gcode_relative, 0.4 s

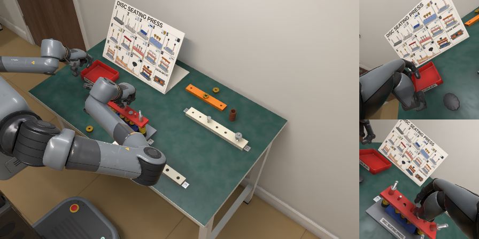R 482 -28 162, 1 4 -100, 98 20 1, 10, tips 17 33 123, 25 59 125, 6 59 124, -14 43 56. L 490 259 144, 0 0 -100, -97 -26 0, 19, tips 17 -22 108, 26 -70 109, 6 -44 75, -13 -40 67. Base. Camera -29 -815 1222, 45 42 -79, 69 -73 0

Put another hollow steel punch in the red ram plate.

T1 G91 G1 X0.3 Y0.1 Z-2.4 A0.0 B0.0 C0.0 S0.0
